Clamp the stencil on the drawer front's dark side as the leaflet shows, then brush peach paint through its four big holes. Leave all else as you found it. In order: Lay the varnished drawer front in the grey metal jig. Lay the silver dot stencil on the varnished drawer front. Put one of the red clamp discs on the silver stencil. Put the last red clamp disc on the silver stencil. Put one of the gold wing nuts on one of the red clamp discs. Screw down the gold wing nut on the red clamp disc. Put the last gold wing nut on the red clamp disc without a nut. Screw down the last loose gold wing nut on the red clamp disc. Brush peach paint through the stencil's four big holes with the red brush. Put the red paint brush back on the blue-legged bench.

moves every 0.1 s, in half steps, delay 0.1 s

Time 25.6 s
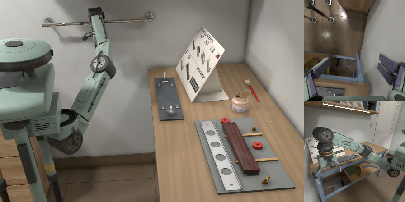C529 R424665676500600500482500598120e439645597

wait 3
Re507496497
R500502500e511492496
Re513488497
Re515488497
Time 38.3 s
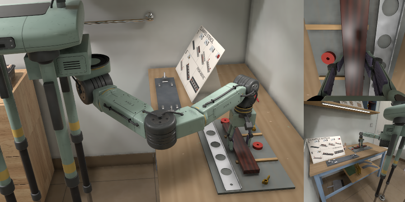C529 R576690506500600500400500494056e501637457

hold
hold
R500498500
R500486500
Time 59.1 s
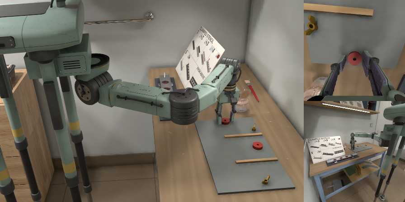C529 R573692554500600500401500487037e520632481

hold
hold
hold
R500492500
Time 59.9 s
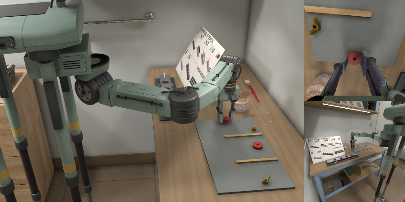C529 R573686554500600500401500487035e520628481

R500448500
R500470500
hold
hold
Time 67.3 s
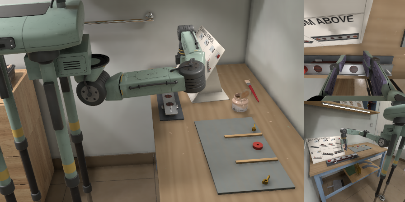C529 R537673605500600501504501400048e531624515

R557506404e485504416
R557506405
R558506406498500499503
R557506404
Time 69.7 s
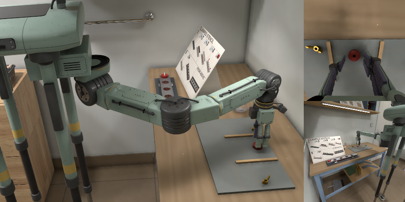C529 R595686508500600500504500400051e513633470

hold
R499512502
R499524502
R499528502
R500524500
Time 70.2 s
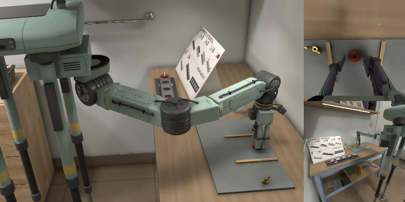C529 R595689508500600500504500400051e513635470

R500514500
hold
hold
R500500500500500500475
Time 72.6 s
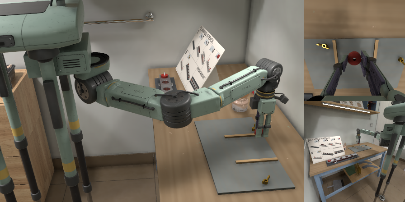C529 R595676509500600500504500400036e513628471

R474498520
R450496540
R431496556
R420494565e482502479
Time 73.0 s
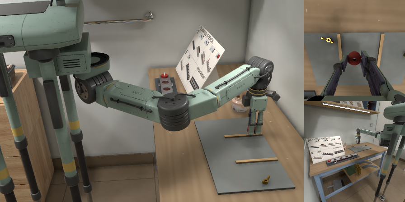C529 R585676516501600499504499400036e510629467

R417494568e486496485
R414494569
R417494568
R416494570
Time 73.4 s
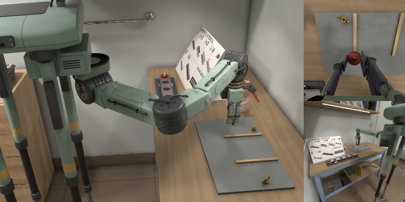C529 R568675530501600499504499400036e508629464

R413494571e503492503
R414494569e502462505
R414494569501500503500e505454510
R415496568e511474517
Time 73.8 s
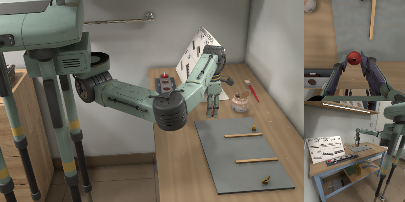C529 R550673545501600499504499400036e508624465

R413494571e520488526
R416492570e525488532
R416494570
R416494570
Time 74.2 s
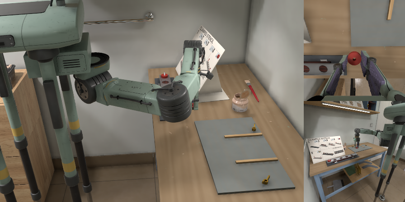C529 R531672559501600500504500400036e513621471

R419496569
R428504561e531488551
R444516546e523492542
R465526526
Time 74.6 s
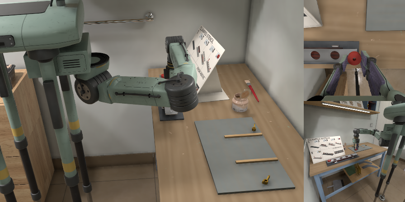C529 R516673572501600499504499400036e519618482

R488530511
R499522502
hold
R500500500
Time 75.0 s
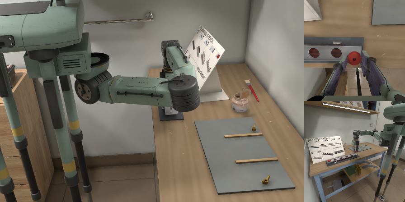C529 R515678573500600500504500400036e520621483

hold
hold
R500504500
R500508500
R500510500
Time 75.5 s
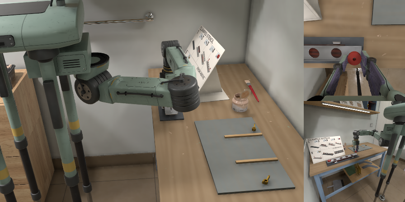C529 R515678573500600500504500400036e520621483

R500510500
R500512500
R500512500
hold
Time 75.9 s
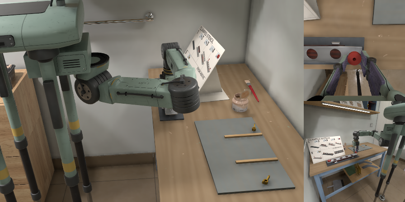C529 R515681573500600500504500400036e521623483

hold
hold
R500510500
R500522500
R500528500
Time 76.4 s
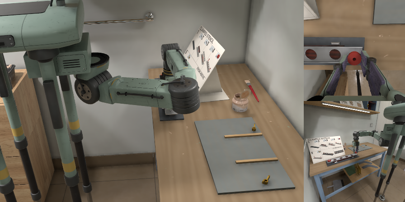C529 R515682573500600500504500400036e521624483

R498526499
R500514500
R500506500
hold
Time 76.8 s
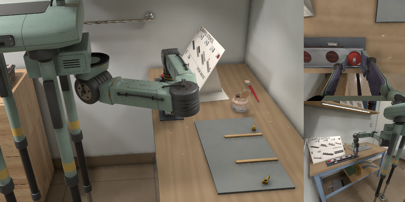C529 R515686573500600500504500400036e521626483

hold
R500500500500500500514
R500500500500500500512
hold
hold
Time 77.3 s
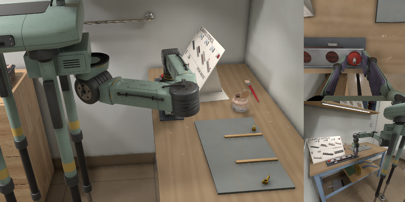C529 R515686573500600500504500400045e521626483

hold
hold
R500488500e499488497
R500464500e497472501
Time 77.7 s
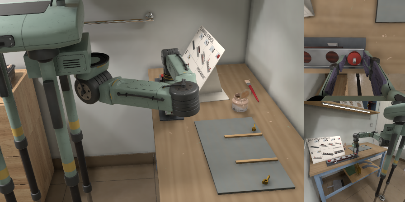C529 R515686573500600500504500400048e521625483

R510450495500506500500
R526456488500518500500
R540474482500528500500
R550490479500534500500
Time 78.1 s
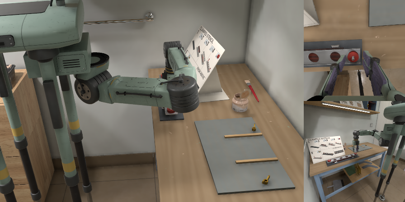C529 R519677571500600500493500400048e519620481

R555498477500536500500
R557500476500538500500
R557500476500538500500e489494483
R555500477500536500500e491494488
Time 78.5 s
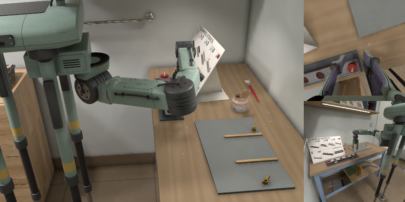C529 R531677566500600500466500406048e517620477

R555500477498538499500e493494489
R557502476498538499500e494496492
R555500475501538498497e494494494
R555500477501538498500
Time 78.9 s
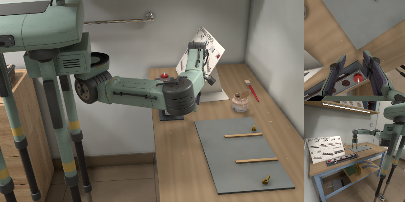C529 R543677561500600500442500419047e515619475

R555500475500538500497
R555502475500536500500
R557500476500538500500
R555500477499538497500
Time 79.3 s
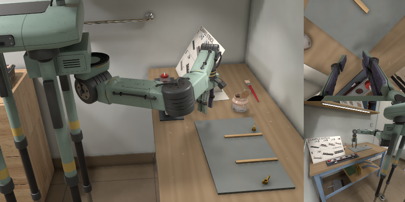C529 R555677556499600500422500438044e515620475

R555500477499536497496e502492505
R555500477501536498500e502494505
R557500476500538500500e504492508
R557500476500538500500e507498511
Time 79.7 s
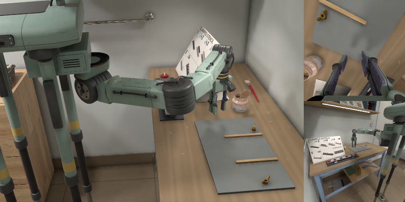C529 R566677551499600500408500461040e516619476

R557498476498538499497e508496513
R553500476499536497500
R555500477499536497500
R555500475501538498500
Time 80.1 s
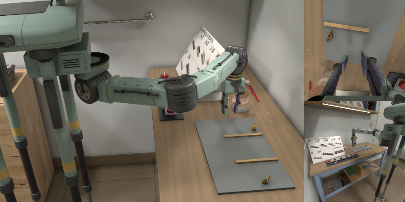C529 R578677546500600500401500487037e518619479

R555500475500538500496
R555502475500538500500
R557502478499536497500e511494523
R555500477499536497500
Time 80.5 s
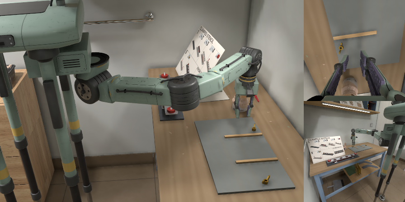C529 R590677541499600500401499515033e521620483

R552504480501534498500
R543518481500530500500
R527532488498518499497
R512538496499508497500
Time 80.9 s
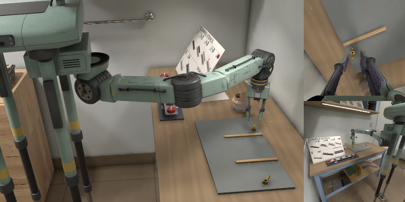C529 R599681537499600500406499535033e523622489

R503530499
R501514498
hold
hold
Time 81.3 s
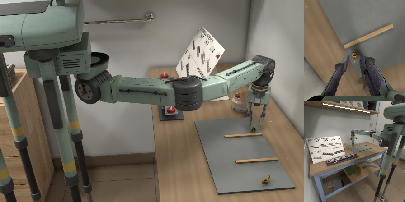C529 R599685537500600500407500536030e523624488

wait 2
R500510500
R499520502
R499528502
R500528500e502510501
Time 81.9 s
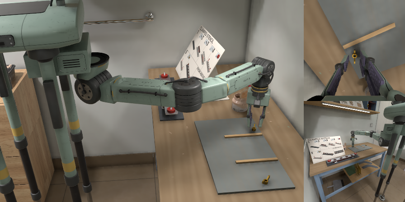C529 R599688537500600500407500536030e523626488

R500524500e500504500
R500520500
hold
hold
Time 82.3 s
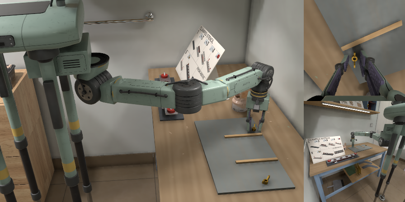C529 R599692537500600500407500536030e523627488

R500500500
R500500500502500501477
hold
hold
hold
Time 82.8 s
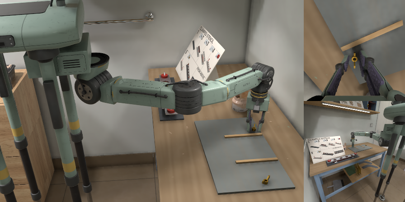C529 R599692537500600500407500536022e523627488

hold
hold
hold
hold
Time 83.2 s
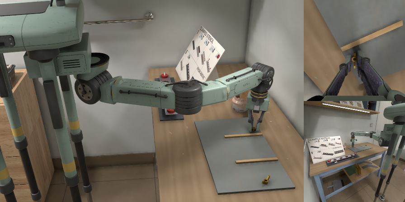C529 R599692537500600500407500536014e523627488

R500494500
R500480500
R500458500
R500436500
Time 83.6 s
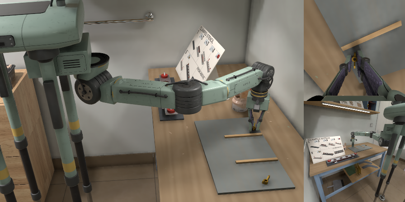C529 R599689537500600500407500536013e523626488

R500432500
R500446500e500468506
R500472500
R500488500
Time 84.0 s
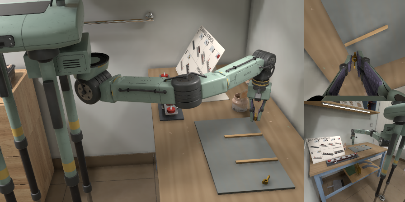C529 R599677537500600500407500536013e523620488

R500498500
hold
hold
R489498513
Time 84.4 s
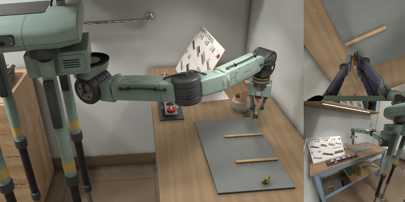C529 R599677537500600500407500536013e523620488

R475496529
R455492554
R441490572499498502500e497488501
R430488584e501484509
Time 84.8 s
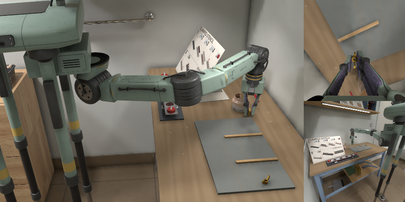C529 R591675547500600500406500535013e522618488

R429486587500498500500e504484514
R426486589500498500500e506486519
R426486589e510488527
R430488586501498503500e510488531
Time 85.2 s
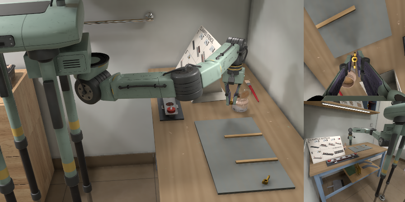C529 R576672565501600500406501534013e523615491

R428490591
R428490589499498502500
R430490590e514488551
R431492593500498500500e514488558
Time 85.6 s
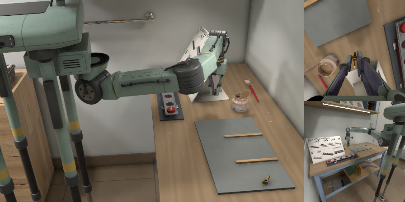C529 R561670584500600499406500533013e526613501

R434494591502498501500e513492560
R435496594502498501500e512494568
R437496594e510494574
R439498595500498500500e508496581
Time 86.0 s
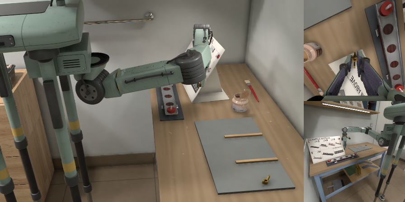C529 R547669604500600500405500532013e529611515

R441498596e504498584
R441502596502498501500e500498585
R443502596502498501500
R445504597
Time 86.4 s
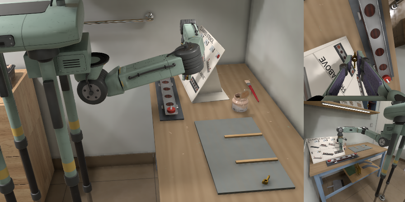C529 R534669624500600499405500531013e529611534

R443504601500498500500e484506598
R445506602501496498500e478504598
R445504602e472504598
R446506600e466508596
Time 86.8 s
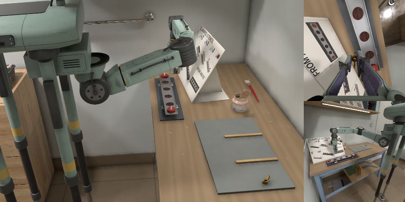C529 R522670645500600499404500529013e524612555

R447508598502498501500e461510594
R450514588e460514583
R461522569e466518566
R479530541e480518538
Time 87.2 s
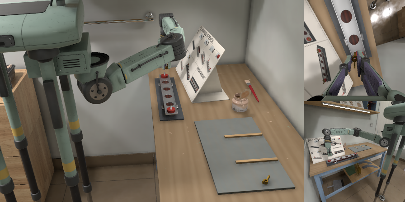C529 R512673664500600499404500528013e516615574

R495534515
R502524501
R501508498
hold
